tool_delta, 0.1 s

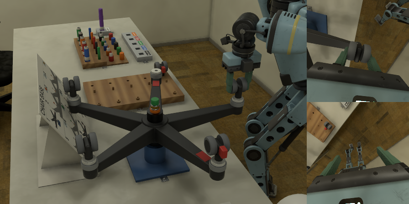R 228 348 1792, 0 100 0, 25 0 97, 110. L 273 606 1099, -1 100 2, 96 0 29, 51. Base. Camera 803, 0 52 86, 100 0 0

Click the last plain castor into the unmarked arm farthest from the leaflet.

R500500500 L500500499500499500515 B500500500
